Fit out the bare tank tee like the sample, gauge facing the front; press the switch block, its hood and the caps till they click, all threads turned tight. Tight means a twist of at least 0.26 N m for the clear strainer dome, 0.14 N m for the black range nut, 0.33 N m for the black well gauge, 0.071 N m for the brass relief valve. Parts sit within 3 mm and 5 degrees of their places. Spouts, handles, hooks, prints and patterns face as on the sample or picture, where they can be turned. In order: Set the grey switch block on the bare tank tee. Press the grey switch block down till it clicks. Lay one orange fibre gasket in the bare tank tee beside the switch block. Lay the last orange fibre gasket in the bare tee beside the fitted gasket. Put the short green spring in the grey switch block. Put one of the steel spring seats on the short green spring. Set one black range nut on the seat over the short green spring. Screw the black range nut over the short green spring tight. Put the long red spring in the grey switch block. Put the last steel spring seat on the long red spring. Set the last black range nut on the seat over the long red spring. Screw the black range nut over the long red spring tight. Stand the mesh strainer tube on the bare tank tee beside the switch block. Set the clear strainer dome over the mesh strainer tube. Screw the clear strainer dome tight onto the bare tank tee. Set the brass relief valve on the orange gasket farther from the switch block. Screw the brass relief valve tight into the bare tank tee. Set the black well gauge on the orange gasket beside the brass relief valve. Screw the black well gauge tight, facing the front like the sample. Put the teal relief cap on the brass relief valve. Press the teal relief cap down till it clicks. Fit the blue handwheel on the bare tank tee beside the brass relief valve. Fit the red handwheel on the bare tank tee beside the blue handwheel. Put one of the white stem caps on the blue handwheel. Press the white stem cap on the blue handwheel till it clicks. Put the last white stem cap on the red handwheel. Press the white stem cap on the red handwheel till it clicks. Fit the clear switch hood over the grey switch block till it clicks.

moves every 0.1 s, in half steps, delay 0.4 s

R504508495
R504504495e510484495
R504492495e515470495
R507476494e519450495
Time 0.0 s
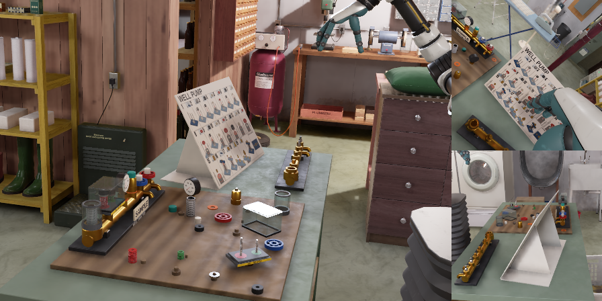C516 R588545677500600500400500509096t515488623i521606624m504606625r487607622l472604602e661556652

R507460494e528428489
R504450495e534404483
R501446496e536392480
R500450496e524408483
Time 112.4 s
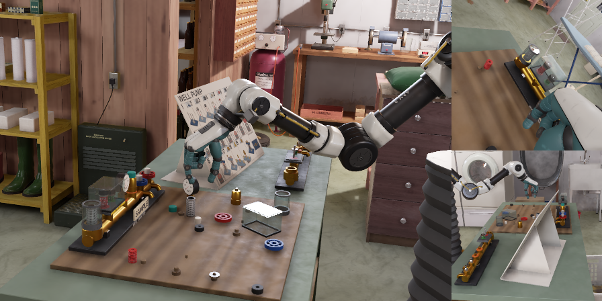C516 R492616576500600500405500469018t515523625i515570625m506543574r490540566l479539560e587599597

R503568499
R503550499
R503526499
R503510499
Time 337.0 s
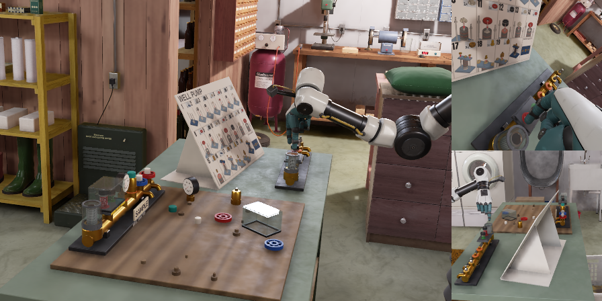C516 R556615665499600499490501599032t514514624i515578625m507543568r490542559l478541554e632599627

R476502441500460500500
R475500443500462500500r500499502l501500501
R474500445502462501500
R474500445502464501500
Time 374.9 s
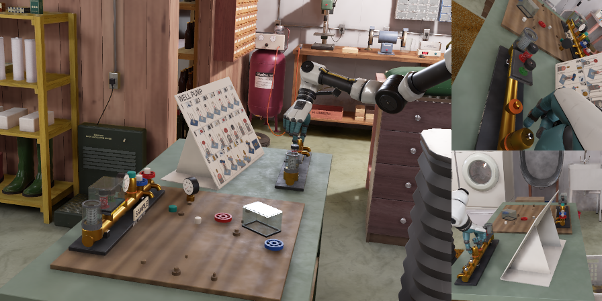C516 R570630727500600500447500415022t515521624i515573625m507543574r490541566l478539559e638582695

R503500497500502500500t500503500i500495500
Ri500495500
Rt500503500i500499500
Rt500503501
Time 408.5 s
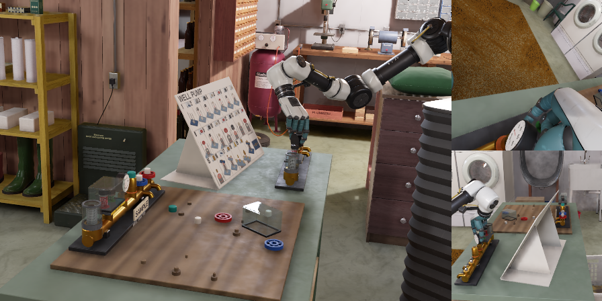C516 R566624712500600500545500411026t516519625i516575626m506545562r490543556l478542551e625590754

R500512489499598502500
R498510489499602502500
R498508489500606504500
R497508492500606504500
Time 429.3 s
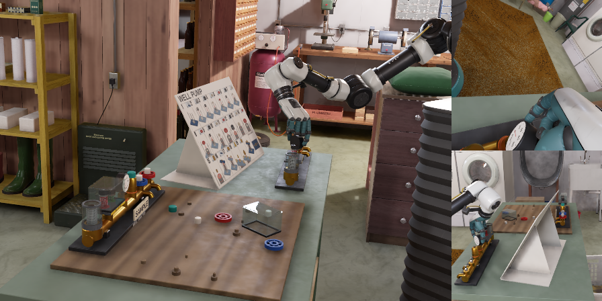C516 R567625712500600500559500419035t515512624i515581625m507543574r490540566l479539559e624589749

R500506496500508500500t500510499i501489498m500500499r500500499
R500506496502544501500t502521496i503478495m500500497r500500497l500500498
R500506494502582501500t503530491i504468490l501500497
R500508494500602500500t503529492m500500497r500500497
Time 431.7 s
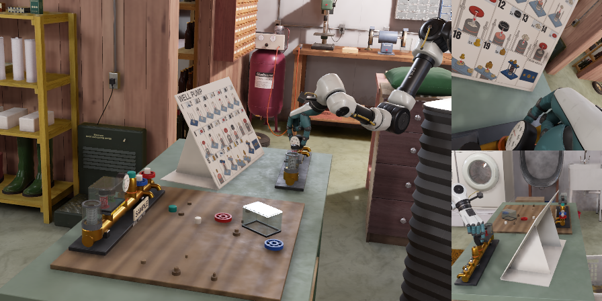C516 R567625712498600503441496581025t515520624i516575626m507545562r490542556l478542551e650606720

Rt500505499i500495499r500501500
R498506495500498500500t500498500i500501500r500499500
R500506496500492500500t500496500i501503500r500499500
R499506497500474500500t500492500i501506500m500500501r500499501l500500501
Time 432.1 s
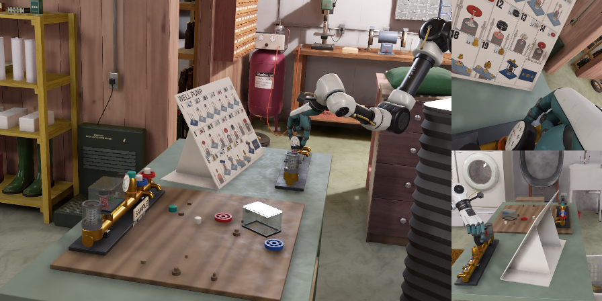C516 R567625712498600503441497581026t516519624i516575626m507545562r490542556l478542551e650606720

R499508497501440498500i500506500m500499505r500499504l500498504
R497508497501410498500t499497500i499503500m500498507l500499503
R498508495501394498500i499500499m500498508r500499507l501498505
R498506493500390500500i499498500m500500506l500500503
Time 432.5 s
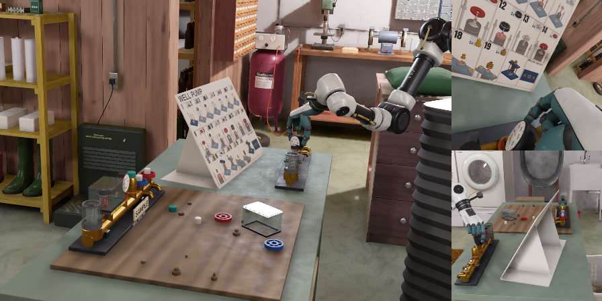C516 R567625712498600503439497579029t516517624i516578626m507545562r490542556l478542551e650606720

R497508492500390500500m500501504r500500504l500500503
R497508490500390500500m500501503r500500502l500500502
R497508490501390498500r500500502
R498508489501390498500l501499502
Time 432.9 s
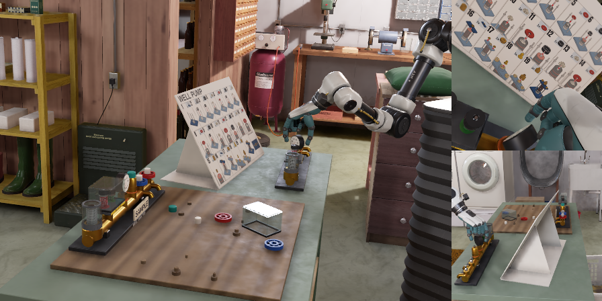C516 R567625712498600502404498527036t515512624i515582625m507543571r490540562l478540555e654612732

R500506489501392498500
R499508491500394496500
R498506493500398496500
R496506494500404496500
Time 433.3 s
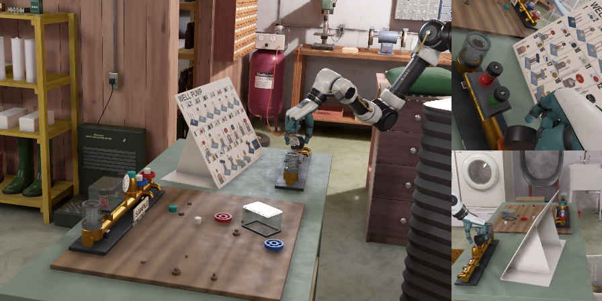C516 R567626712497600502412498452035t515512624i515581626m507544574r490540566l478540558e650611756

R495504496501404498500
R496504499501402498500
R497504497501398496500
R500506496501394496500
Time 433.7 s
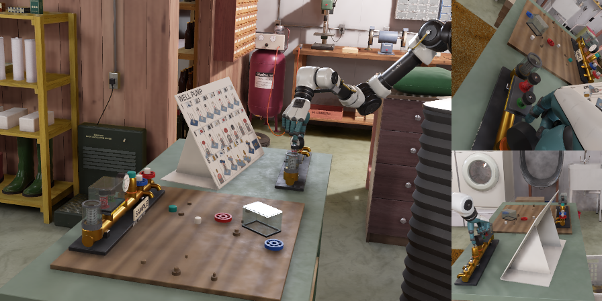C516 R567625712498600501466500406035t515512624i515581626m507544574r490540566l479539559e639599771

R501504492500416496500
R503504493501454498500
hold
hold
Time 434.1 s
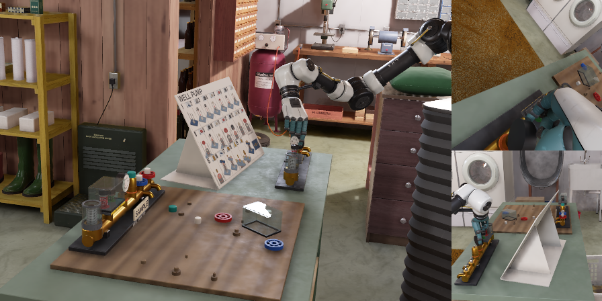C516 R567625713499600501524501403036t515512624i515581626m507544574r490540566l479539559e629593762

hold
R498506493501500498500t500505500i500495499
R499506491
Rt500505500i500495500
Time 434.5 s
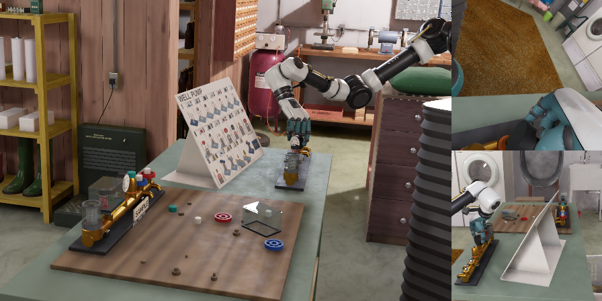C516 R567625712500600500558500419036t515512624i515581626m507544574r490540566l479539559e624589750

Rt500504500i500500501
Rt500499500
R500506496502510501500t501515498i502484497m500500498r500500498l500500499
R500506496502548501500t502531492i504468490m500500497r500500497l500500497
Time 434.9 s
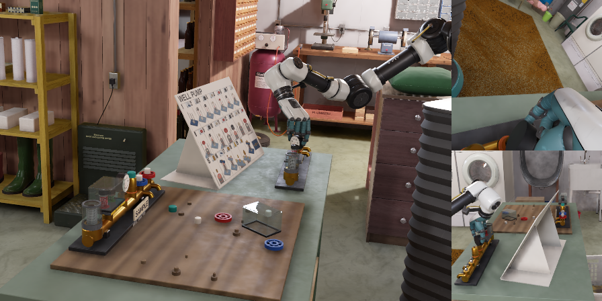C516 R567625712500600500558500419030t515516624i515577625m507544574r490540566l479539559e624589749

R500506496501586503500t504542485i506459483m500500497
R500508494499604502500i506460484m500500497r500500497l501501497
R499510491497604501500t505542484i507458483m500500497r500500497l501501498
R501512487498600499500m500500497r500500497l501501498
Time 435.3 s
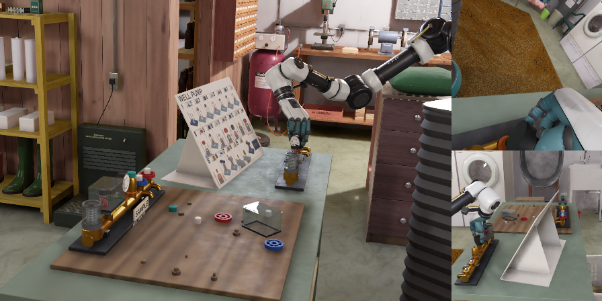C516 R567625712500600500553500415027t515518624i515575625m507544573r490540565l479539559e624590750

R499512487499598502500i507457482m500500497r500500497l500500498
R497512486499598502500
R496512488499602504500m500500497r500500497l500500498
R496512488499606504500
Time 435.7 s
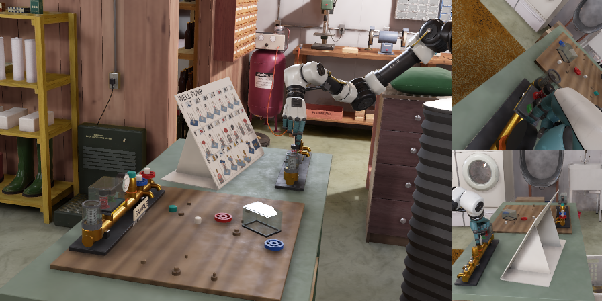C516 R567625712499600500486500401024t515520624i514576625m507544569r490540562l479540555e633594769

R495510490500608504500m500500497r499501498l500501498
R495510490500608504500
R497510492500614504500
R496508494500614504500t507541484m500501499r500501499l500501499
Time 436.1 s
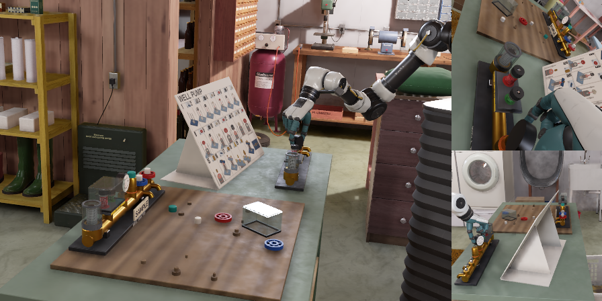C516 R567625712498600500425499433024t514520624i516576625m507544566r491540558l479540553e643603769

R498508495501594503500
R497506497503572503500
R497506497501556503500t509540484r500502499
R499506497501552503500
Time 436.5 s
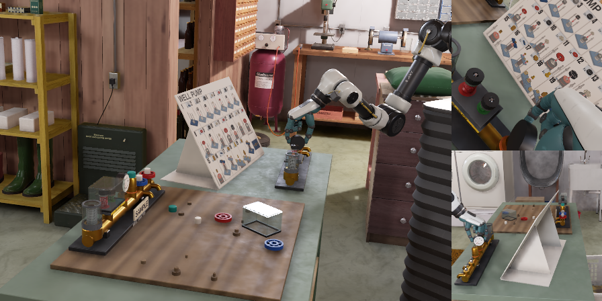C516 R567625712498600501400498503024t512521624i516576625m507544564r490541557l478541551e654613744

R499506497502550501500
R498506495502550501500
R498506495501550503500
R498506495501548503500
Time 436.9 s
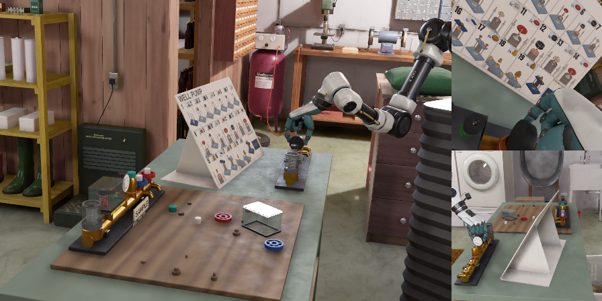C516 R567625712498600502413497549025t513521624i516576625m507545563r490542556l478542551e655611729

R497506497502534501500t508540484
R497506497502514501500
hold
hold
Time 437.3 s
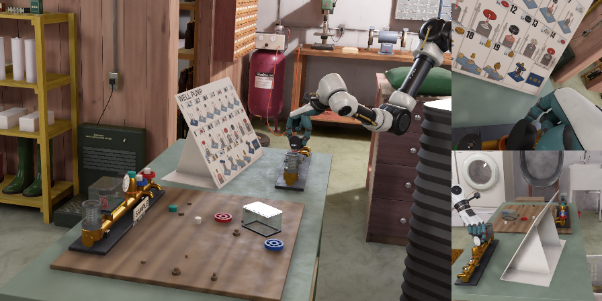C516 R567625712498600503435497576025t514521624i516576625m507545563r490543556l478542551e651608722

Rt503524494i502474494
Rt499502500i500498500
R498506495501492503500t499498500i500502500
R498506495502480501500t500497500i501504500
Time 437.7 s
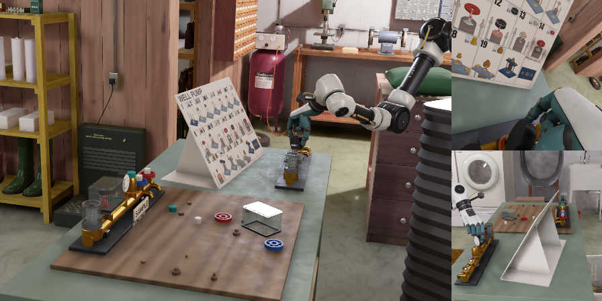C516 R567625712499600503443497582025t516521624i516576625m507545563r490543556l478542550e649606719

R500508496500446500500t500491500i501507500m500499502r500499502l500499501
R499508497501414498500i500507500m500499506r500498504l500499503
R499508497501394498500t499495500i499502500r500499503l501498506
R498506495500390500500t499500500i499498500m500500506r500499506l500499504
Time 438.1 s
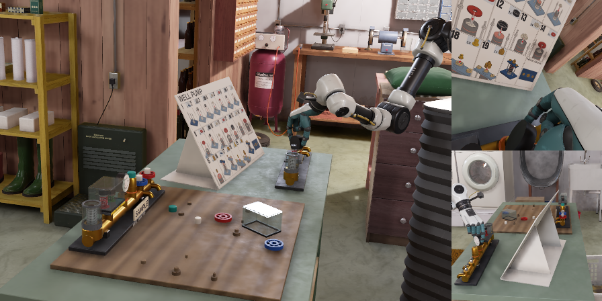C516 R567625712498600503440496580028t515518624i516578626m507545563r490543556l478542550e650606720

R499508491500390500500t500502500m500500506r500499505
R498508489500390500500r500500504l500500502
R498508489501392498500r500500502
R497506490501394498500r500500502
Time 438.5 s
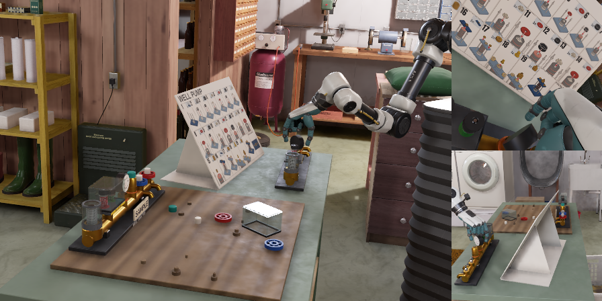C516 R567625712498600502405497532038t515510624i516584626m507544569r490541559l478540555e655612730

R499508491501394498500l500500502
R499508491500394496500
R498508493500400496500
R496506494500402496500r500500501l501499501
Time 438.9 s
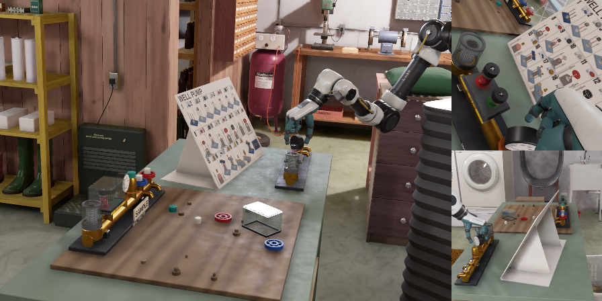C516 R567626712497600501409498459035t515512624i515582626m507544574r490541564l478540557e651611754

R496506494500404496500
R495504496500402496500
R497502497501400498500
R500504496501394498500
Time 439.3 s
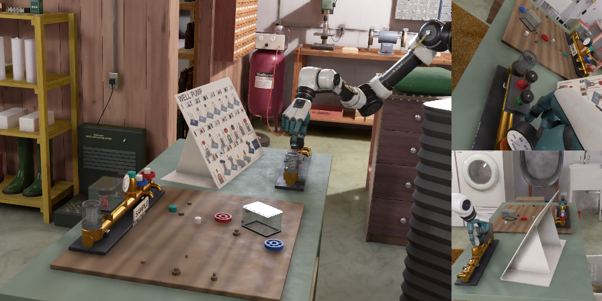C516 R568626712498600500452500412035t515512624i515582626m507544574r490541565l478540559e640600771

R500506494501406498500
R501504492501442496500
hold
hold
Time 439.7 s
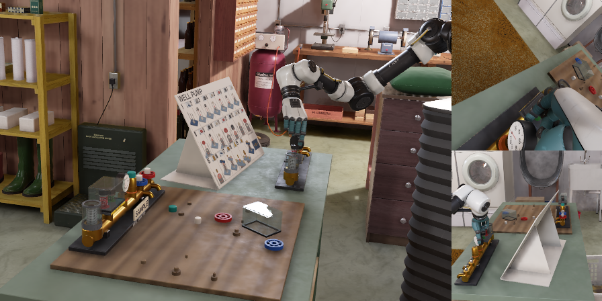C516 R567625712499600500525500403035t515512624i515582626m507544574r490541566l479539560e630593764

R501506496
R501506496500500500500t500503500i500497500
Rt500505500i500495500
hold
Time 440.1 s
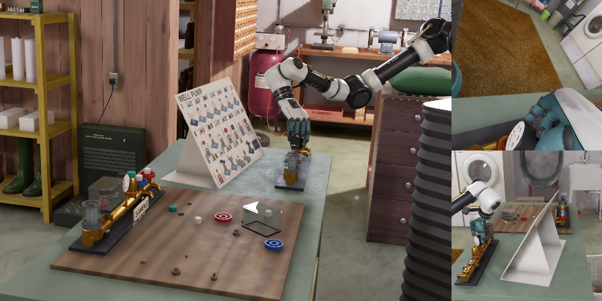C516 R567625712501600500557500418035t515512624i515582626m507544574r490541566l479539560e624589750

Rt500504500i500495500
Rt500504500i500494500
Ri500495499
Rt501520496i502479495m500500498r500500498l500500498
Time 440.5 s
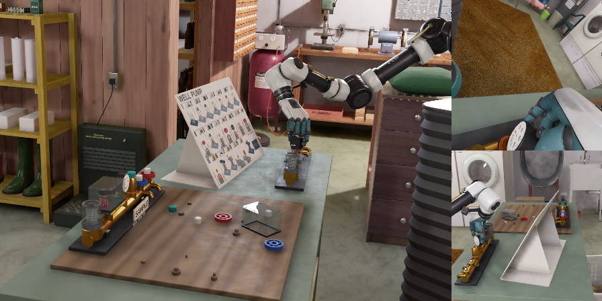C516 R567625712501600500556500417030t515516624i515578626m507544574r490541566l479539560e624589750

Rt503536489i505465488m500500497r500500497
R500506494503502499500t504542484i506459483m500500497l501500497
Rm500500497r500500497
R502506494500502500500t505542484i503458482m500500497r500500497l501501497
R500506494500512500500t506542484m500500497
R500506494500528500500m500500497r500500497l500500498
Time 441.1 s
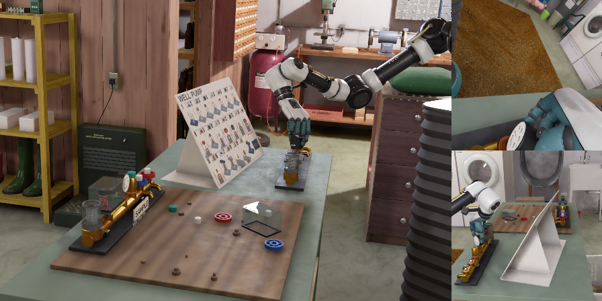C516 R567625712500600500556500417026t515519624i516575625m507544572r490541565l479539558e624589750

R500506494500540500500m500500497l500500498
R500506494500542500500m500500497r500500497l500500498
R500506494500542500500
R500508494500540500500m500501497r499501498l500501498
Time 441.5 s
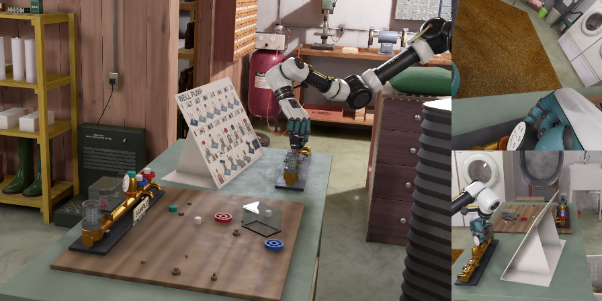C516 R567625712500600500553500415025t514519624i516575625m507544568r490540561l479540555e625590752

R501508492500528500500
hold
Rr500501499l500501499
hold
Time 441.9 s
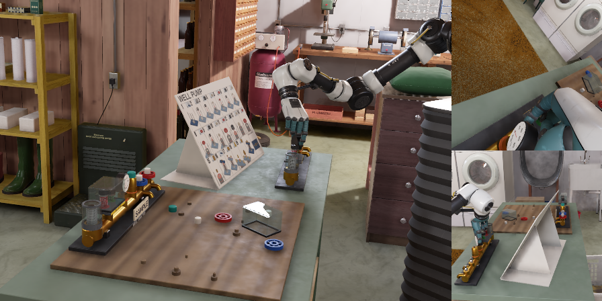C516 R567625712500600500527500404025t515519624i516575625m507544565r491540558l479540553e628592761

hold
Rr500501499
hold
R500508494
hold
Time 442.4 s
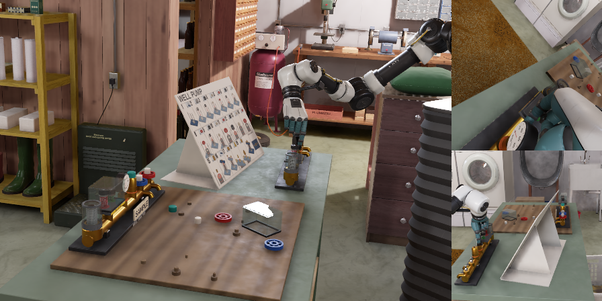C516 R567625712499600500514500401025t515519624i515575625m507545563r490542556l478541551e630593765

hold
R500510494501522498500
R499512491500544500500
R500512489500554500500
R500512489500550500500
R500512489500532500500
hold
R500512489500502500500
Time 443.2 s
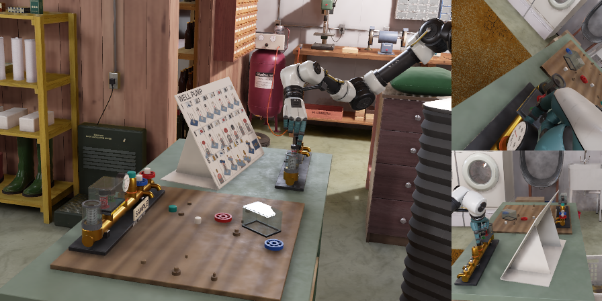C516 R567625712500600500499500400025t515520624i515575625m507545563r490542556l478542551e632594769

hold
Rt507542484
R500514489500518500500t506539486i505461485
R498514489500554500500t506537487i505463487
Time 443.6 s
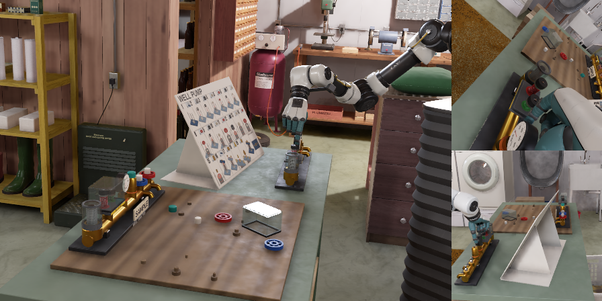C516 R567625712499600500475499403025t515520624i515575625m507545563r490542556l478542551e636596772

R498514489500584500500t505535488i504465488
R497514490499598502500t505533489i504466489
R497514490500604504500t503532489i506467489
R497512490500608504500t502532490i504467489
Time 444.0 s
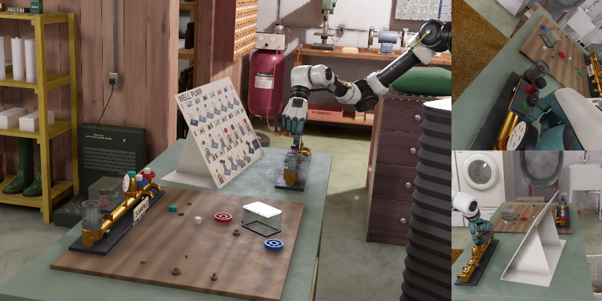C516 R567625712499600499470499404025t515520624i516575625m507545563r490542556l478542551e637596773

R497512492500612504500t502531490
R498512493500614504500
R500510496501614503500
R499510497501614503500
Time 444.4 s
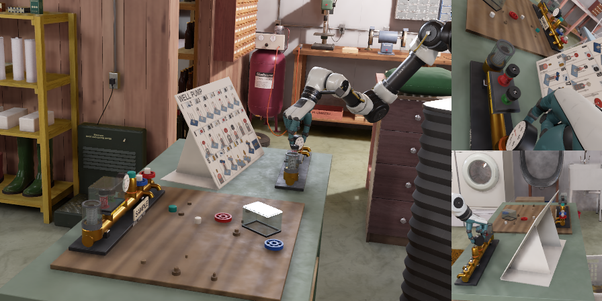C516 R567625712498600500420499441025t517520624i516575625m507545563r490542556l478542551e647607765

R499508497503614503500t504530491i504467490
R501508498503612503500
R501508498501604503500
R501508498502566501500
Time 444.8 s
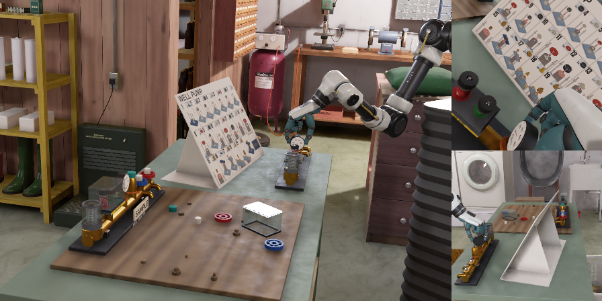C516 R567625712498600501401498513025t515520624i515576625m507545563r490542556l478542551e655613738

hold
hold
R502498494500500500500t502529491
hold
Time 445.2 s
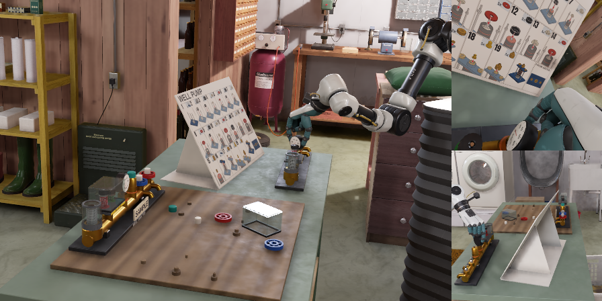C516 R567625712498600502437497577025t517520624i514576625m507545563r490542556l478542551e651607721

hold
R502500494
hold
R501502496t500517496i503481496
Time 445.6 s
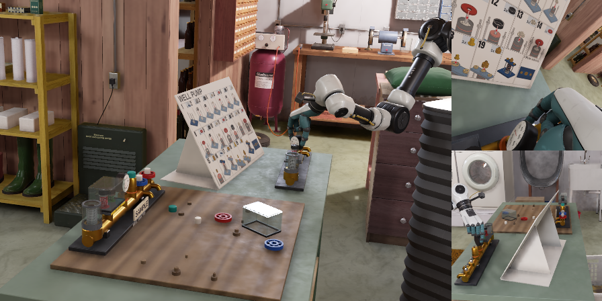C516 R567625711498600502445497584025t517520624i514576625m507545563r490542556l478542551e649605719

R501506498503504499500t500501500i500498500
R501508498503500499500t500498500i500502500
R501508498503492499500t500496500i499504500
R499508497503468499500t499492500i499506500m500499502r500499502l500499501
R497508497501432498500t498492500i500506500m500499506r500499504l500499503
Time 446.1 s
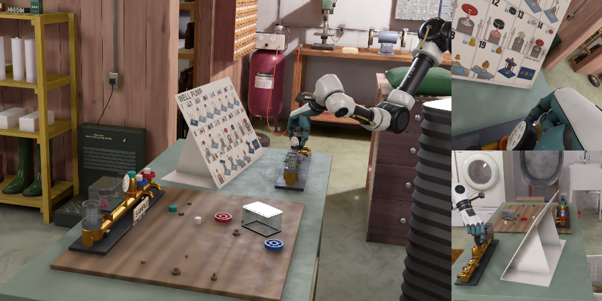C516 R567625711498600502445497583025t517520624i514576625m507545563r490542556l478542551e650605719

R497508497501404498500t499496500i501501500l500498506
R500508496501392498500m500500506r500499506l501499505
R498508493501388498500m499500506r500499505
R497508492500388500500i500499500r500499505l500500502
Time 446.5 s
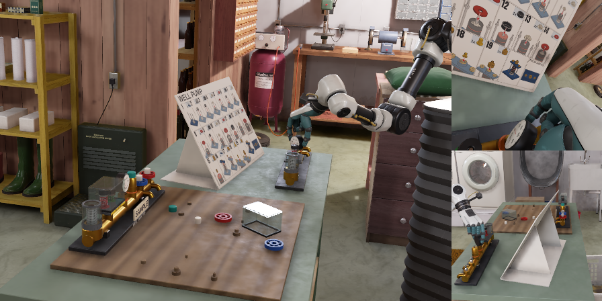C516 R568625712498600504433496574034t516514624i514582626m507544564r490542557l478541551e651607720

R495506490500388500500m500500503r500500502l500500502
R498506489501390498500r500500502
R500508489501394498500m500500501l501500502
R499508491499396497500t499501501
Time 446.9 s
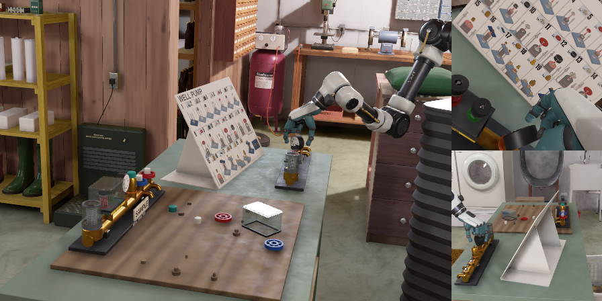C516 R567626712498600503400497509036t516512624i515582626m506544572r490540563l479540557e655613736

R498508493500398496500
R496506494500402496500t499501500
R496506494499402497500
R495504496501402498500
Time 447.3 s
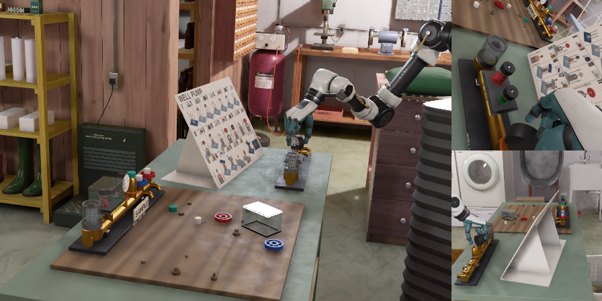C516 R567626712497600502422498437036t516512624i515582626m506544574r490540566l479539559e649608761

R496504499501400496500
R497504497501396496500
R500506496501390496500
R501504492501416498500
